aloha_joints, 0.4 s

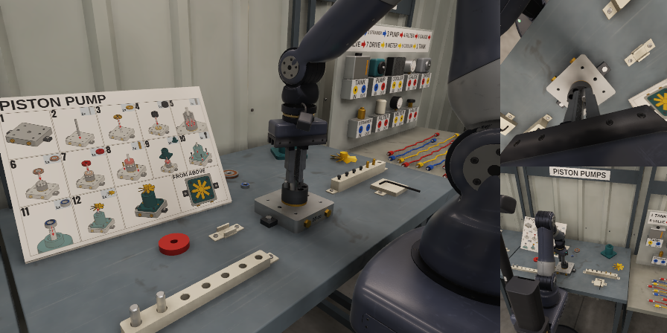R joints -5 21 111 0 48 30, 393 28 100, 1 0 -100, 42 91 0, 10. Torso joints 524. Base. Camera -19 519 352, 70 -62 -34, -66 -75 1
[-0.082, 0.364, 1.936, 0.000, 0.836, 0.518, 0.09, 0.524, 0.000, 0.000, 0.000]

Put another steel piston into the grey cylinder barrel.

[-0.083, 0.390, 1.947, 0.001, 0.801, 0.517, 0.00, 0.523, 0.000, 0.000, 0.000]
